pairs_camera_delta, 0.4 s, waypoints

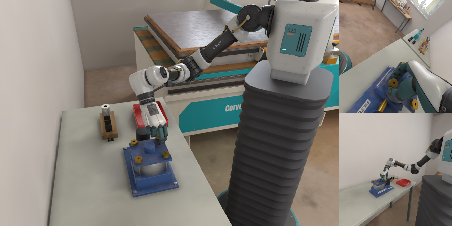R -40 93 1010, 1 84 54, 47 47 -75, 26, tips 18 25 125, 24 65 125, 6 67 125, -9 41 57, -22 42 51. Base. Camera 754, -1 -85 -53

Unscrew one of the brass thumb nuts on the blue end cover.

position x=+1 y=+0 z=+0 rotation rx=+0.3 ry=+38.5 rz=+24.0 grip=+3 thumb thumb_x=-3 thumb_y=-2 thumb_z=+0 index index_x=+0 index_y=+3 index_z=+0 middle middle_x=+0 middle_y=+2 middle_z=+0 ring ring_x=-1 ring_y=-1 ring_z=+5 little little_x=+1 little_y=-2 little_z=+6 | base forward=-1 left=+1 turn_left=+0.0
